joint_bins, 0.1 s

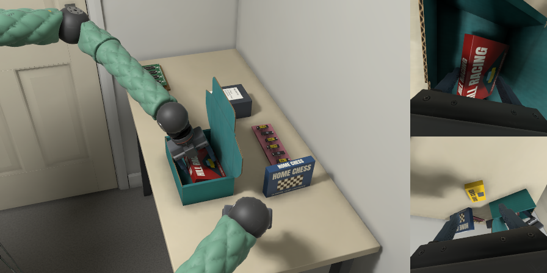R joints 27 47 -25 99 78 -68 -37, 811 -336 98, 35 57 -74, -86 52 0, 88. L joints 75 23 -98 96 53 -71 -19, 809 -55 48, 37 -5 -93, 92 -16 37, 80. Torso joints 744. Base. Camera 400 -947 944, 34 70 -63, 90 -43 0

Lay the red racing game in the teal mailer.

128 128 128 128 128 128 128 204 128 127 127 126 131 128 126 198 128 128 128 128
